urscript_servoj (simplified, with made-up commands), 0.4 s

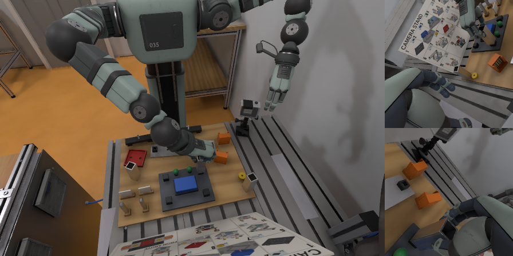R joints 106 6 48 74 13 -33 -89, 526 53 107, -1 0 -100, 0 100 0, 21, tips 13 22 104, 20 56 105, 5 56 105, -8 36 47. L joints 171 66 11 126 40 -8 -68, 434 295 225, 1 1 -100, -87 50 -1, 45, tips 13 -10 104, 20 -68 105, 5 -68 105, -8 -34 56. Torso joints 744. Base. Camera 844 -40 635, -65 13 -75, 20 98 0
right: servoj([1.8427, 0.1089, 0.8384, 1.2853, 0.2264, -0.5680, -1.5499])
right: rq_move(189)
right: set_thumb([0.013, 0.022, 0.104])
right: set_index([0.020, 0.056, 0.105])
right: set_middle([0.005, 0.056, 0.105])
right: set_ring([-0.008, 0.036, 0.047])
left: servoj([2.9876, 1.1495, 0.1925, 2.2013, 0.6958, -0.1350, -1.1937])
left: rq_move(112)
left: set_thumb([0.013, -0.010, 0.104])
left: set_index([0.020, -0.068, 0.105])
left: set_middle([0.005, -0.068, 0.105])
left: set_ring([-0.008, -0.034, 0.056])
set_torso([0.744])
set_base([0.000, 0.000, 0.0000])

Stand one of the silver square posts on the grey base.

right: servoj([1.8214, 0.1024, 0.8292, 1.2722, 0.2164, -0.5592, -1.5554])
right: rq_move(235)
right: set_thumb([0.015, 0.040, 0.098])
right: set_index([0.019, 0.046, 0.102])
right: set_middle([0.005, 0.046, 0.101])
left: rq_move(114)
set_base([0.000, 0.000, 0.0002])
